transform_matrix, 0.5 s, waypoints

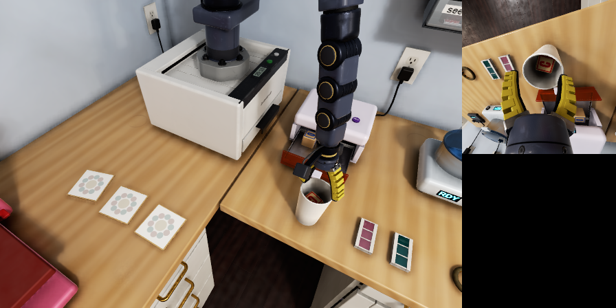R 406 -255 138, 16 -13 -98, -92 34 -19, 59. Camera 399 -650 605, -34 59 -73, 87 50 0
matrix: -0.357 -0.920 0.160 0.406 -0.932 0.340 -0.127 -0.255 0.062 -0.194 -0.979 0.138; gripper: 0.059

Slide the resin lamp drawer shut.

matrix: -0.164 -0.956 0.242 0.383 -0.984 0.141 -0.108 -0.215 0.069 -0.256 -0.964 0.151; gripper: 0.031
